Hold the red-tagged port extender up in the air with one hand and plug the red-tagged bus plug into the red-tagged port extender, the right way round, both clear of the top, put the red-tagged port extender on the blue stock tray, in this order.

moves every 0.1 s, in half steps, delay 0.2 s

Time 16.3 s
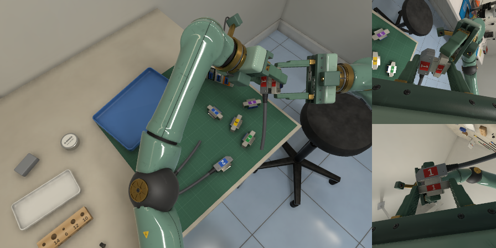C563 R549619340400494492503558419059e636639281 L548621342577563506558434452052e483617277

L503496497501500502460
hold
L500500500
L496502500
hold
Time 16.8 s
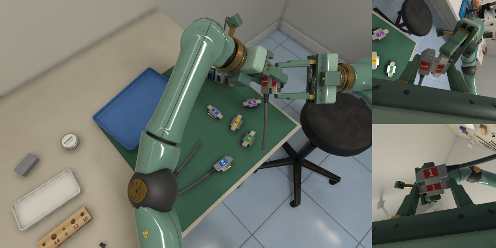C563 R549619339401494492503558419059e636639281 L548620341577563506558434453052e483618277

hold
hold
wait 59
R504496498500500500513
hold
R507496497
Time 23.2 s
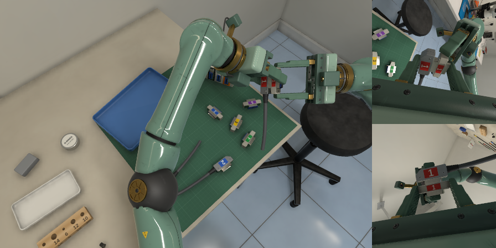C563 R548619340401494492503558419059e636639281 L548621341578563506557433452052e482618277

R510500498
R522502499
R535502500 L499498498500498500500
R551502502 L491500499496492500500
R560502503 L481504502490486498500
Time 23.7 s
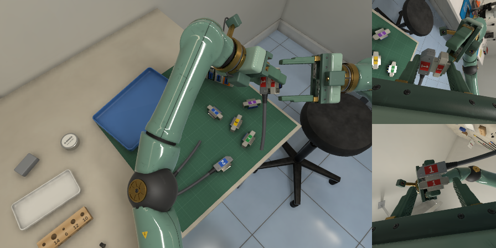C563 R552619340400494492503558419072e638639280 L548621342577563506558434453052e482618277

R555502502 L468508503487478495500
R544502501 L460510502483472496500
R523500499 L453510503481468495500
L454514504481468495500
L451514503481470495500
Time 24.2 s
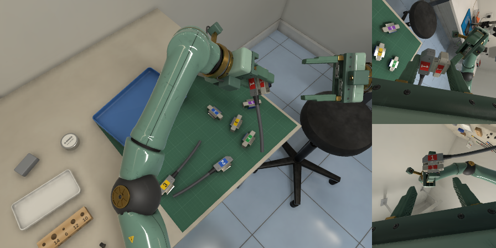C563 R566620341400494492503558419072e645639278 L540623342577563514564428472052e474620275

L451514503481470495500
L450514504481468495500
L450516504481468497500
L447516503481470497500
L447516503482470494500
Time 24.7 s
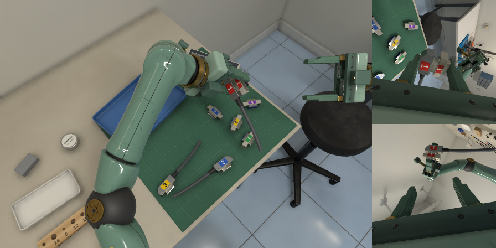C563 R566620341401494492503558419072e645639278 L528628344574563524564423502052e462623270

L447518503482468494500
L447518503481468497500
L446516501481470497500
R502498499 L444516502481470495500
L444518502481468495500
